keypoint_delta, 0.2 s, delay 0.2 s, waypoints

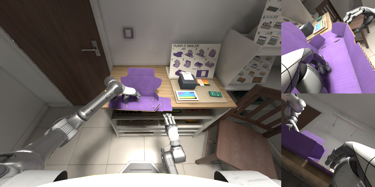R 176 678 329, -17 28 95, -5 -96 27, 55, tips 13 15 134, 25 87 136, 7 87 135, -12 87 131. L -64 634 457, 1 100 0, -96 1 -27, 59, tips 13 -14 133, 25 -88 135, 7 -89 135, -11 -89 131. Base. Head 0 50. Camera 1472, 0 76 64, 100 0 0

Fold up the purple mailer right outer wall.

R487553502506492516510444502t498488500i500513500m500512500r500513500 L498510500518500503489499495t501495501i500500500m500501500r500500500 B500500500 E501500
